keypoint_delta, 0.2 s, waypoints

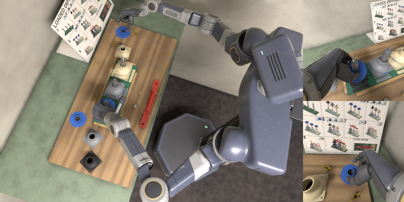R -35 1271 882, -30 87 -40, -79 0 61, 35, tips 15 12 124, 15 81 125, 6 44 74, -10 41 66, -21 39 60. L -99 1192 378, 14 88 46, 95 0 -30, 17, tips 15 -23 124, 15 -66 126, 7 -44 64, -10 -43 56, -22 -41 52. Base. Camera 1343, 9 94 32, 100 -10 0

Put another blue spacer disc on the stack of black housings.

R500500500496501503503501497t500500500i500500500m500500499r500500500l500500500 L500501500485499505514499496t500491498i501508498m500500500r500500500l501501501 B500500500
